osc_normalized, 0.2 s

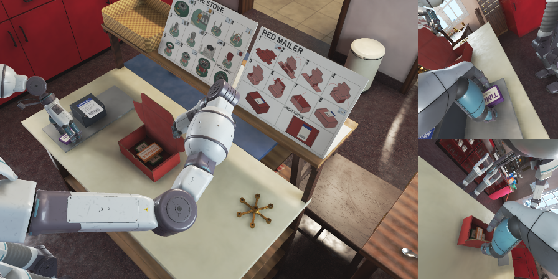R 704 -168 239, 14 40 -91, -93 37 2, 21, tips 21 29 153, 22 87 155, 9 55 93. L 454 346 31, 0 -1 -100, -18 98 -1, 64, tips 21 -15 153, 30 -100 155, 6 -100 154. Base. Camera 85 -883 1302, 47 45 -76, 69 -73 0

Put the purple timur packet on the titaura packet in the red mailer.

[0.000, 0.000, 0.000, 0.000, 0.000, 0.000, 0.64, 0.000, 0.000, 0.000, 0.000, 0.000, 0.000, 0.000, 0.000, 0.000, 0.003, 0.004, -0.008, 0.000, 0.000, 0.000, -0.05, 0.000, 0.023, 0.000, 0.000, -0.006, 0.000, 0.000, 0.007, 0.000, 0.000, 0.000, 0.000]
